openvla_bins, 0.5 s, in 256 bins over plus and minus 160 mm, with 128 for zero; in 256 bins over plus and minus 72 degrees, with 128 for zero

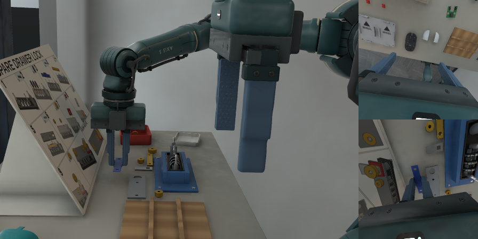R -131 86 902, -4 97 24, 100 2 9, 18. L 53 14 387, -5 97 25, -7 -25 97, 110. Base. Camera 360, 5 -97 -25

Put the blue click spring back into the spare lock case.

187 91 132 128 128 128 34 128 128 128 128 128 128 255 128 128 128
